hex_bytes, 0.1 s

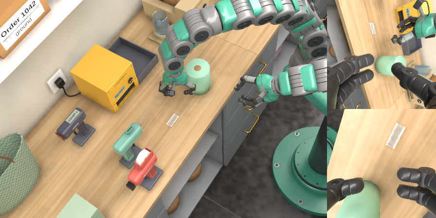R -117 1366 883, 1 100 1, -99 1 12, 38, tips 0 -29 130, 12 26 130, -12 26 130. L 108 1222 773, -69 66 29, -39 -68 62, 22, tips 0 22 146, 12 -18 146, -12 -18 146. Camera 1516, -11 85 51, 99 13 0

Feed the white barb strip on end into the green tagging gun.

83582D8F08047FC935B4E80080080080080080080080080080C81D8527A68497A9D1F800800800800800800800800800
